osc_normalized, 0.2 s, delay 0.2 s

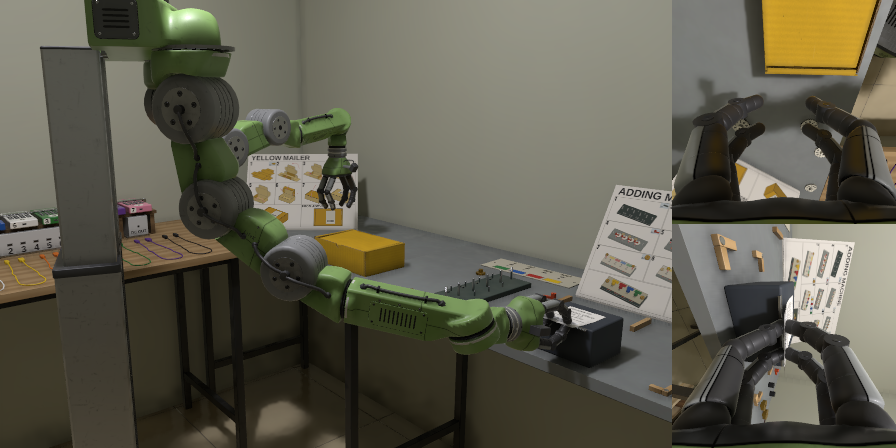R 703 -377 81, 93 31 -21, 20 7 98, 0, tips 19 -3 146, 18 7 146, -18 6 146, -18 -4 145. L 581 532 153, -1 0 -100, -94 -34 1, 46, tips 18 31 147, 18 -31 147, -18 -31 146, -18 31 147. Base. Camera -31 -1261 510, 31 92 -22, 95 -32 -1

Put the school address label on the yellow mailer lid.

[-0.068, -0.022, 0.212, 0.000, 0.000, 0.000, 1.00, 0.000, 0.000, 0.000, 0.000, 0.000, 0.000, 0.000, 0.000, 0.000, 0.000, 0.000, 0.000, -0.003, 0.001, 0.002, 0.000, 0.000, 0.000, 0.27, 0.000, 0.000, 0.000, 0.000, 0.000, 0.000, 0.000, 0.000, 0.000, 0.000, 0.000, 0.000, 0.000, 0.000, 0.000]
